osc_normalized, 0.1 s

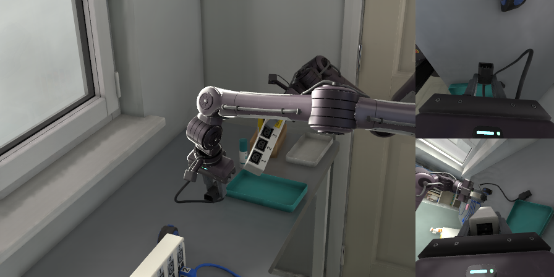R 543 1 978, 43 82 -37, 36 -53 -76, 46. L 638 204 891, -2 -32 -95, 94 -34 9, 29. Camera 287 1431 1690, 26 -85 -45, -96 -27 -4

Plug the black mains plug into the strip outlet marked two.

[0.005, 0.022, -0.004, -0.002, -0.050, 0.019, 0.35, -0.039, 0.086, 0.016, -0.009, -0.016, -0.117, 1.00]
